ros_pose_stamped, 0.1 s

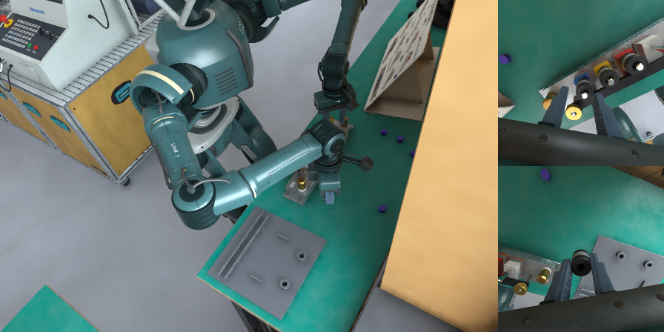R 459 -173 162, 1 0 -100, 45 -89 1, 27. L 365 105 121, 0 0 -100, -75 -66 0, 37. Base. Camera 670 -676 961, -43 48 -76, 86 49 -17
right_pose: {position: {x: 0.4588, y: -0.1732, z: 0.1624}, orientation: {x: 0.973, y: 0.232, z: 0.004, w: 0.002}}
right_gripper: {position: 0.0267}
left_pose: {position: {x: 0.3654, y: 0.1052, z: 0.1212}, orientation: {x: -0.912, y: 0.411, z: 0.000, w: 0.002}}
left_gripper: {position: 0.0366}
base: {forward: 0.0000, left: 0.0000, turn_left: 0.000}

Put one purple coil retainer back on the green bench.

right_pose: {position: {x: 0.4225, y: -0.1225, z: 0.1623}, orientation: {x: 0.950, y: 0.311, z: 0.002, w: 0.001}}
right_gripper: {position: 0.0186}
left_pose: {position: {x: 0.4063, y: 0.1436, z: 0.1408}, orientation: {x: -0.951, y: 0.309, z: 0.000, w: 0.003}}
